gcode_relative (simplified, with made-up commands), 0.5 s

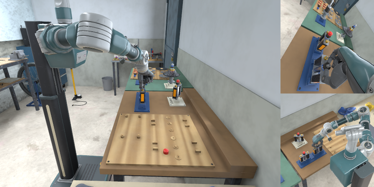R 457 7 114, 1 -1 -100, 26 97 0, 8, tips 17 30 106, 18 63 107, 7 43 70, -10 40 62, -21 39 56. Base. Camera 499 -869 440, -6 92 -38, 100 7 1

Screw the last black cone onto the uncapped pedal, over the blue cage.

G91 G1 X-1.1 Y-0.7 Z-0.2 A-0.2 B0.1 C-34.3 S0.0
M100 (middle) 0.0 0.1 -4.6
M100 (ring) 0.2 0.8 -2.5
M100 (little) -1.1 1.2 -2.7
